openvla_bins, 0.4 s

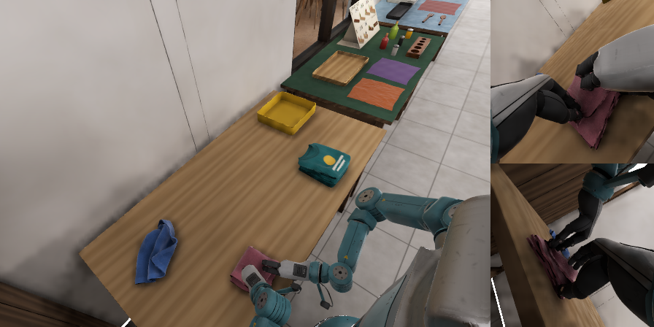R 95 359 854, -50 24 83, -84 -37 -40, 46, tips 15 16 124, 21 77 125, 4 77 125. L 31 394 825, 7 59 80, 60 62 -51, 0, tips 14 -38 126, 20 -52 126, 4 -51 125. Base. Camera 1719, -7 -66 -75

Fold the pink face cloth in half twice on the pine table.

128 128 128 128 128 128 125 128 128 128 128 128 128 128 128 128 128 132 133 112 134 113 0 128 128 128 128 128 128 128 128 128 128 128 128
